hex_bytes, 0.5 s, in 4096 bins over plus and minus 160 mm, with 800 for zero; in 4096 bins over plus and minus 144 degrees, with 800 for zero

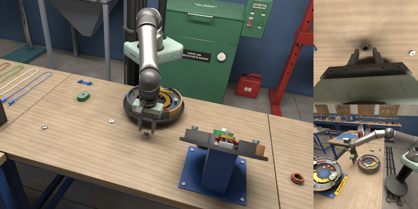R 6 669 813, 0 100 0, -97 0 26, 42. Base. Camera 1507, 4 56 83, 100 -7 0

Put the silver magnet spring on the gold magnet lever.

7FB7FE88D8008008009F3800800800
